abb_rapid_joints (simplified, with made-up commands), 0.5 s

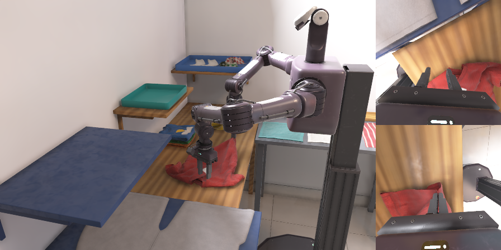R joints 100 52 -121 115 -67 -4 64, 406 -227 882, -1 0 -100, -100 6 1, 2. L joints 90 46 -106 102 -74 -3 25, 461 209 891, 0 0 -100, 86 -51 0, 40. Torso joints 757. Base. Camera 161 1365 1624, 28 -88 -39, -96 -29 -3
T_ROB_R: MoveAbsJ [99.8,51.7,-120.8,114.8,-66.7,-3.9,63.8], v10, fine, tool0;
T_ROB_R: g_MoveTo 2.2;
T_ROB_L: MoveAbsJ [90.4,46.2,-106.1,102.3,-74.4,-3.4,25.3], v10, fine, tool0;
T_ROB_L: g_MoveTo 39.8;
Set_torso [757.4];
Set_base [0.0,0.0,0.0];

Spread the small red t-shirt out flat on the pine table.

T_ROB_R: MoveAbsJ [96.4,51.6,-122.0,113.1,-63.5,-6.8,62.0], v60, fine, tool0;
T_ROB_R: g_MoveTo 0.0;
Set_base [-0.2,0.2,0.0];
